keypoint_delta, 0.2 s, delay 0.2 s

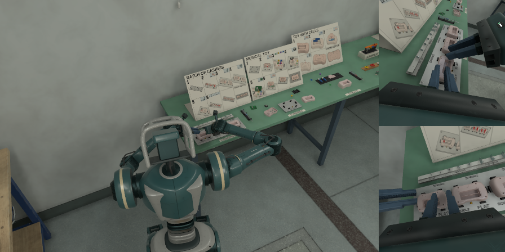R 43 1366 1417, -30 71 64, 92 4 40, 22. L -30 1362 1402, 73 56 41, 48 1 -88, 12. Base. Camera 2242, -4 68 73, 100 6 0

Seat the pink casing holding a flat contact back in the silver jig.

R500500500 L505511493499502500499502500
